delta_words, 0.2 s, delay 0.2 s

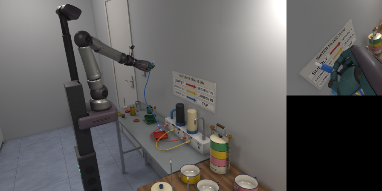R 37 331 1621, 60 52 61, 71 1 -70, 0, tips 18 38 106, 19 54 108, 7 45 63, -10 43 56, -22 42 51. Base. Camera 1701, -3 32 95, 100 9 0

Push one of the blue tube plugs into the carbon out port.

R right 84 up 6 near 114 tipnear 2 cw 10 tipleft 2t504525480i506476480m500500500r500500500l501499501 B500500500
